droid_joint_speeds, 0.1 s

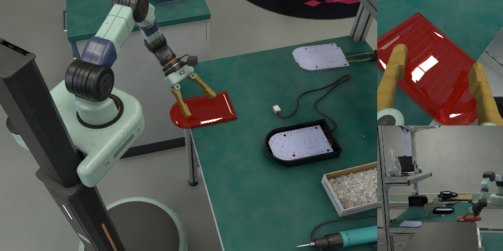R joints -9 66 96 123 -61 161, 316 -126 32, -18 -78 -60, -97 23 0, 90. Torso joints 677. Camera -340 -560 908, 51 37 -78, 54 -84 -4

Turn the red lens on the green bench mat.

[-0.07, -0.22, 0.34, -0.13, 0.05, 0.06, 0.10, 0.000]
